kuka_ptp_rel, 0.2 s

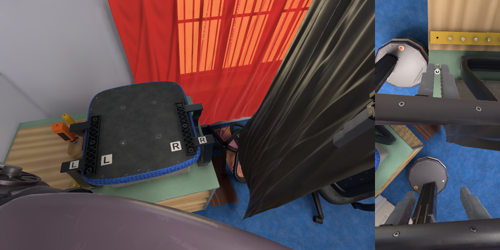R joints 5 141 35 131 -68 60 -12, 322 -217 607, 0 0 -100, -17 -99 0, 69. L joints 19 122 -100 116 -10 7 20, 78 538 220, 3 -4 -100, 90 44 1, 10. Torso joints 926. Base. Head 17 55. Camera 121 23 846, 55 17 -82, 29 -96 0

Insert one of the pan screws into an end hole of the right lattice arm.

R: PTP_REL {A1 -0.10, A2 0.06, A3 -0.01, A4 -0.08, A5 0.04, A6 -0.03, A7 -0.02}
L: PTP_REL {A1 -1.13, A2 8.46, A3 5.42, A4 6.96, A5 -4.27, A6 1.85, A7 0.86}
L: GRIP(6.8)
